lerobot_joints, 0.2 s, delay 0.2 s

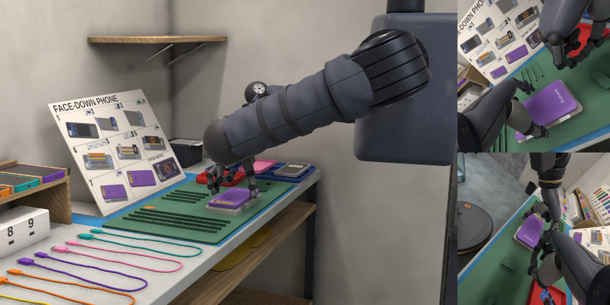R joints 17 58 -14 102 94 -83 -63, 438 -322 918, 0 0 -100, 14 99 0, 0, tips 18 39 106, 20 51 107, 7 44 69, -10 41 61, -22 40 55. L joints 63 -9 -92 88 27 -91 89, 438 -185 892, 0 0 -100, -99 13 0, 87, tips 15 4 124, 23 -98 125, 6 -98 126, -10 -40 66, -21 -39 60. Torso joints 730. Base. Camera 54 1215 1291, 27 -94 -20, -96 -27 0
{"right_j1.pos": 16.8, "right_j2.pos": 58.5, "right_j3.pos": -14.2, "right_j4.pos": 101.7, "right_j5.pos": 94.4, "right_j6.pos": -83.4, "right_j7.pos": -63.2, "right_grip.pos": 0, "right_thumb_x.pos": 17.6, "right_thumb_y.pos": 39.4, "right_thumb_z.pos": 105.9, "right_index_x.pos": 20.1, "right_index_y.pos": 51.1, "right_index_z.pos": 107.1, "right_middle_x.pos": 6.7, "right_middle_y.pos": 43.6, "right_middle_z.pos": 68.5, "right_ring_x.pos": -9.6, "right_ring_y.pos": 40.9, "right_ring_z.pos": 61.1, "right_little_x.pos": -21.6, "right_little_y.pos": 40.1, "right_little_z.pos": 54.8, "left_j1.pos": 63.4, "left_j2.pos": -9.1, "left_j3.pos": -91.6, "left_j4.pos": 88.3, "left_j5.pos": 26.6, "left_j6.pos": -91.5, "left_j7.pos": 88.8, "left_grip.pos": 91, "left_thumb_x.pos": 15.1, "left_thumb_y.pos": 4.3, "left_thumb_z.pos": 124.4, "left_index_x.pos": 23.3, "left_index_y.pos": -98.0, "left_index_z.pos": 125.4, "left_middle_x.pos": 6.2, "left_middle_y.pos": -98.0, "left_middle_z.pos": 125.5, "left_ring_x.pos": -9.9, "left_ring_y.pos": -40.3, "left_ring_z.pos": 66.1, "left_little_x.pos": -21.3, "left_little_y.pos": -39.1, "left_little_z.pos": 59.6, "t1.pos": 730.2, "forward.pos": 0.0, "left.pos": 0.0, "turn_left.pos": 0.0}

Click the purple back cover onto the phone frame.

{"right_j1.pos": 16.8, "right_j2.pos": 58.5, "right_j3.pos": -14.2, "right_j4.pos": 101.7, "right_j5.pos": 94.4, "right_j6.pos": -83.4, "right_j7.pos": -63.2, "right_grip.pos": 0, "right_thumb_x.pos": 17.2, "right_thumb_y.pos": 40.5, "right_thumb_z.pos": 105.3, "right_index_x.pos": 20.2, "right_index_y.pos": 49.5, "right_index_z.pos": 106.2, "right_middle_x.pos": 6.7, "right_middle_y.pos": 43.6, "right_middle_z.pos": 69.1, "right_ring_x.pos": -9.6, "right_ring_y.pos": 40.5, "right_ring_z.pos": 61.9, "right_little_x.pos": -21.4, "right_little_y.pos": 40.1, "right_little_z.pos": 54.7, "left_j1.pos": 62.7, "left_j2.pos": -9.0, "left_j3.pos": -92.2, "left_j4.pos": 87.8, "left_j5.pos": 25.8, "left_j6.pos": -90.7, "left_j7.pos": 88.9, "left_grip.pos": 91, "left_thumb_x.pos": 15.1, "left_thumb_y.pos": 4.5, "left_thumb_z.pos": 124.7, "left_index_x.pos": 23.2, "left_index_y.pos": -98.2, "left_index_z.pos": 125.4, "left_middle_x.pos": 6.1, "left_middle_y.pos": -98.2, "left_middle_z.pos": 125.5, "left_ring_x.pos": -9.9, "left_ring_y.pos": -40.3, "left_ring_z.pos": 66.2, "left_little_x.pos": -21.4, "left_little_y.pos": -39.1, "left_little_z.pos": 59.2, "t1.pos": 730.3, "forward.pos": 0.0, "left.pos": 0.0, "turn_left.pos": 0.0}
